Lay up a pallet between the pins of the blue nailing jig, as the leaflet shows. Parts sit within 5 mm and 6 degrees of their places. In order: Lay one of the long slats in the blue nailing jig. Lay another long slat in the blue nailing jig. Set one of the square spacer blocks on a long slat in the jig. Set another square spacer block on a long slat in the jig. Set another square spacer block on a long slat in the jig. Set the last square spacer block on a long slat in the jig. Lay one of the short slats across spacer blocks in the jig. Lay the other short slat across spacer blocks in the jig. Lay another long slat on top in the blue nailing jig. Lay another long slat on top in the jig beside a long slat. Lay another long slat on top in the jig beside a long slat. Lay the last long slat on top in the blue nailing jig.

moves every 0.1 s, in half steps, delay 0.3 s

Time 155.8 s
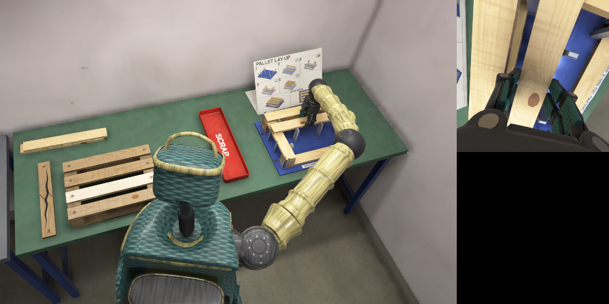C554 R629862569500600500531500405055e631766455

hold
R498498500500500500500
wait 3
R498500500500500500513
hold
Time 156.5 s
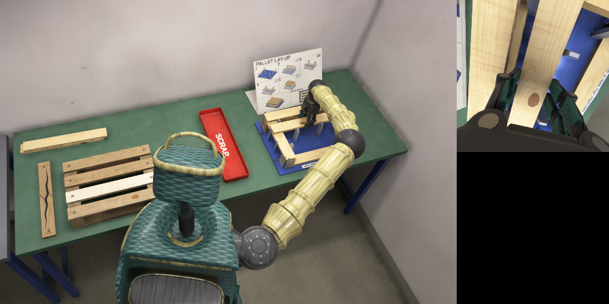C554 R629862569501600501531500405055e631766454

hold
hold
R500494500
R498488500
R498478498498500500500
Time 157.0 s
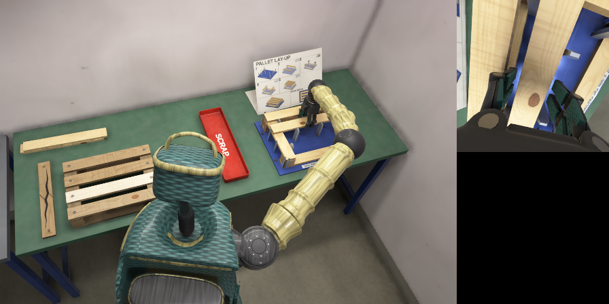C554 R629862569500600501531500405068e631766455

R498468498
R491462497500502500503
R475468494500506500503
R458474490500512500500
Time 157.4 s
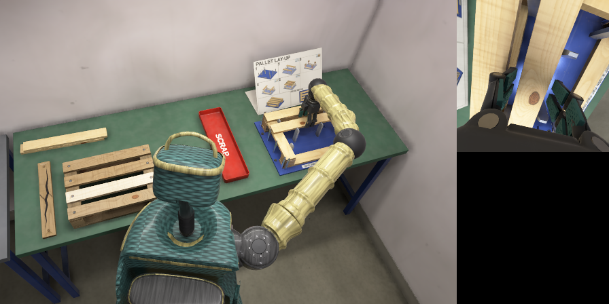C554 R629859569500600500531500405068e631764454

R448478488500522500500
R443480486500530500500e499476494
R441478487500534500500
R441480485500536500504
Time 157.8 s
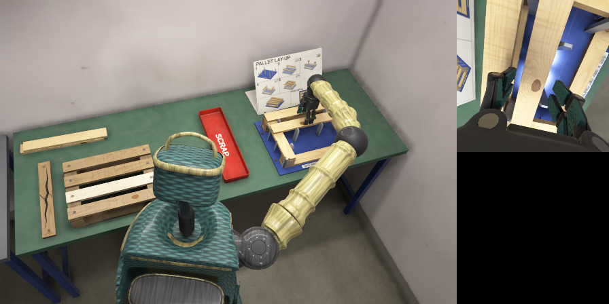C554 R623852567500600500525500403071e631757453

R439482485500538500500
R439484485498538500500
R439482487498536500500
R441484487500536500503e488476500
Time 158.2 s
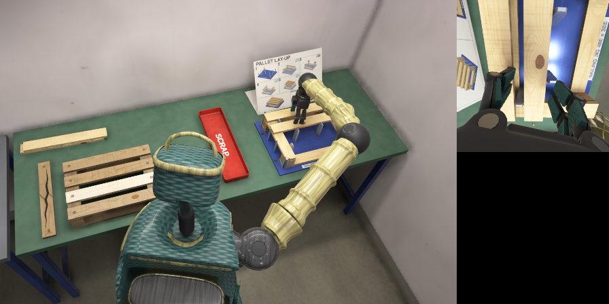C554 R611848564500600500498500400075e629751452

R441484485500536500500
R443484484500534502500
R441482487500528502500
R448486488500520500500
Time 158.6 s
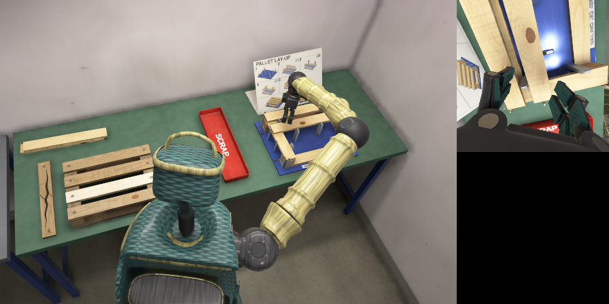C554 R598845561501600500471500404078e626745452

R460490492
R477494493498502500500
hold
R498498500
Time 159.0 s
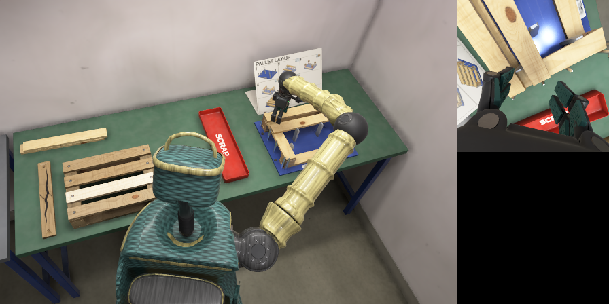C554 R586842558500600500453501412078e622739453

hold
hold
B500500501
B500500507
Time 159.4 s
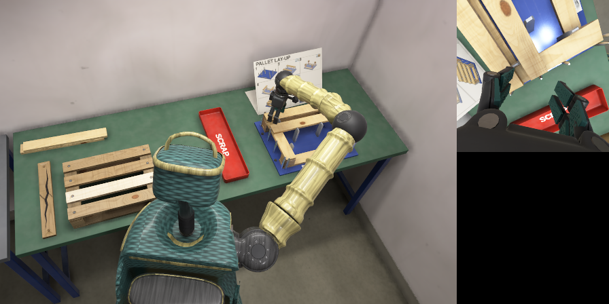C554 R585842558500600500453500412078e621739453

B500500516
B500500525
R494500501 B500500534
R494500501 B500500543
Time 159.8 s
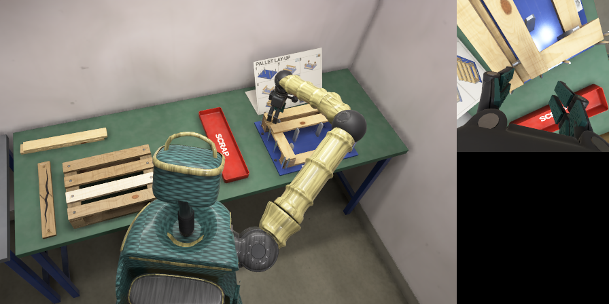C554 R582841559500600500454500411078e619739456

B500500551
R496500500 B500500559
B500500564
R496498500 B500500570
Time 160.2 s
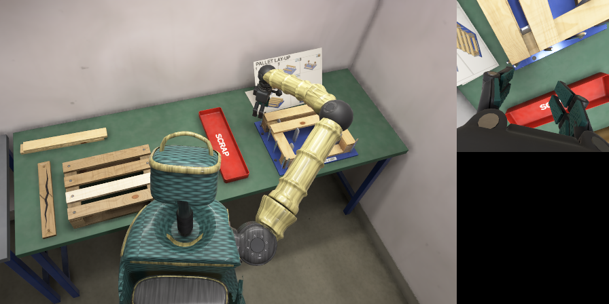C554 R557842568500600500465500406078e605739472

R496498500e504506500 B500500574
R496498499 B500500578
B500500581
B500500581
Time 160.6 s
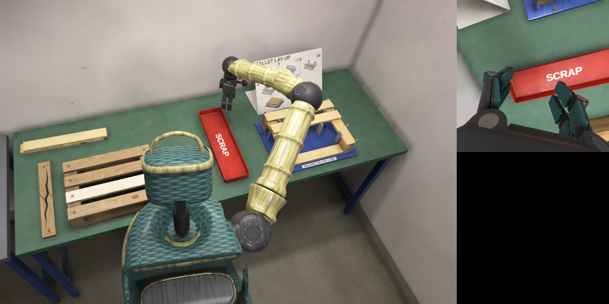C554 R512842578500600499484500401078e577739494

B500500582
R499498497 B500500580
B500500578
B500500575
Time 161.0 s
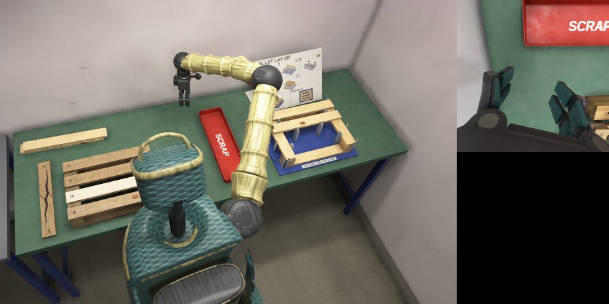C554 R456842578500600499508499400078e539740512

B500500570
R501498498 B500500565
B500500559
B500500552
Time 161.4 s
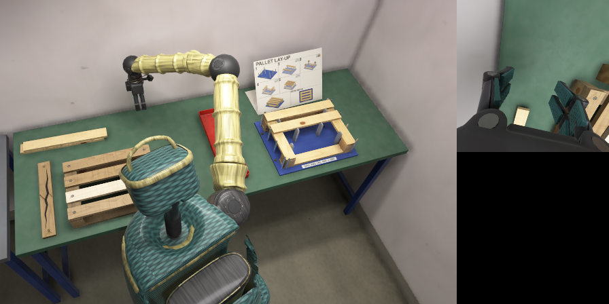C554 R403842565501600500531499405078e501740520

R503498500 B500500544
B500500536
R503500500 B500500527
R503500500 B500500518
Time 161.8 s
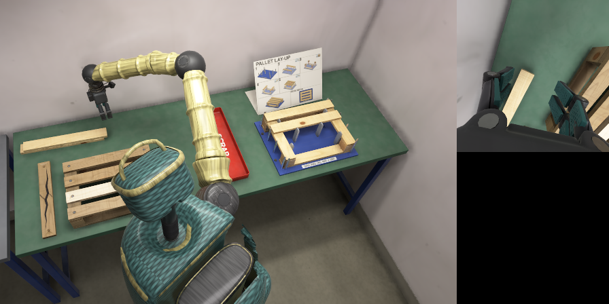C554 R368842548501600500547499412078e474740520

R504500502
R504498502
hold
hold
